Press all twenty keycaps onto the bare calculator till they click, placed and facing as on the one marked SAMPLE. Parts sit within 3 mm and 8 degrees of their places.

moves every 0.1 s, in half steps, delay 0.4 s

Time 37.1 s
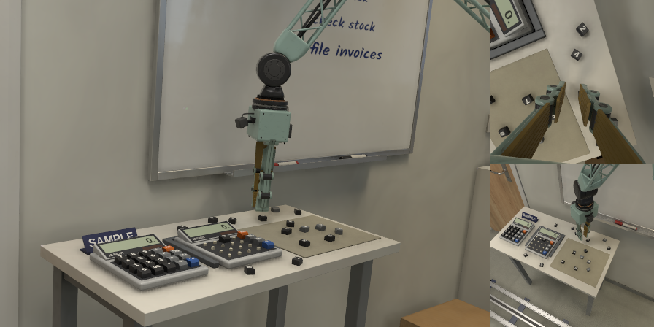C511 R521599642499600499470501595028e594421645

hold
hold
hold
hold
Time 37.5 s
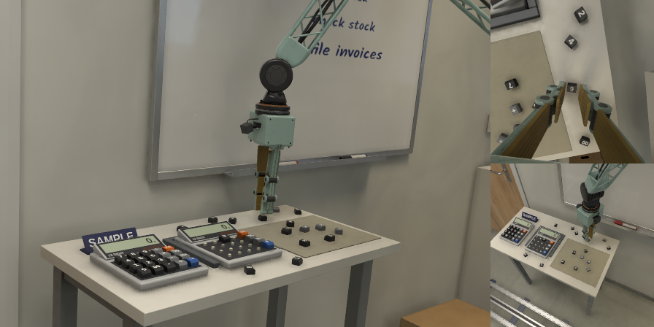C511 R522602646500600500462500593028e593422647

R500516498
R499530496
R498526498
R500508500
hold
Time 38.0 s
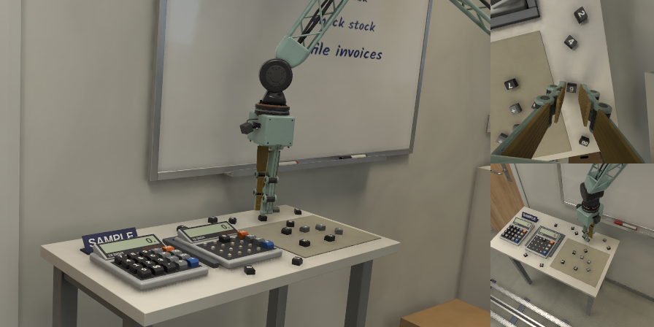C511 R522602646500600500462500593028e593423647

hold
R500500498500500500472
hold
R500500500
